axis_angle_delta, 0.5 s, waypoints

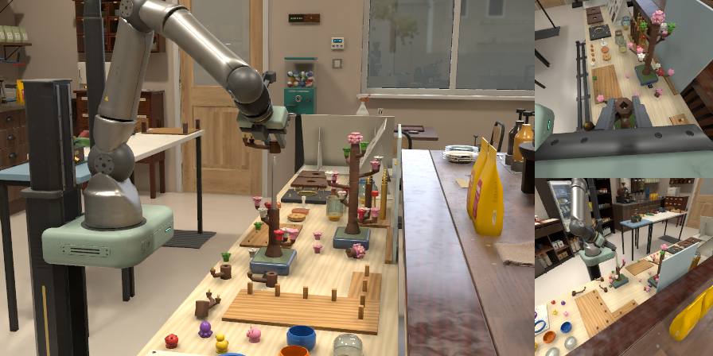R 460 18 322, 15 75 -64, 98 -19 0, 27. Camera 740 -1423 526, -20 96 -19, 98 20 0

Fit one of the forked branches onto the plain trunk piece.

position: -0.5 1.6 0.1; rotation: 0.03 0.14 -0.99 4.1; gripper: 0.0
